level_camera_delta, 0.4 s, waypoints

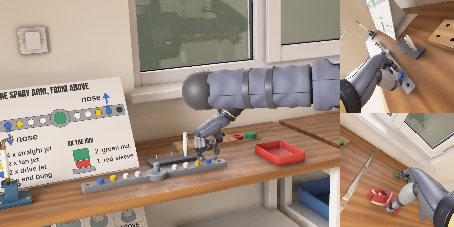R 660 263 1505, 0 100 0, -18 0 98, 96, tips 15 -12 123, 21 106 124, 4 106 125, -13 107 122, -28 104 102. L 86 477 1351, 0 100 0, 100 0 6, 10, tips 15 -29 124, 15 -65 126, 6 -44 74, -10 -40 66, -22 -39 59. Base. Camera 1314, -1 24 97, 100 6 0

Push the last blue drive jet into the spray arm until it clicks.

R500500500 L501488500500500500501t500500500i500500500m500500500r500500500l500500500 B500500500
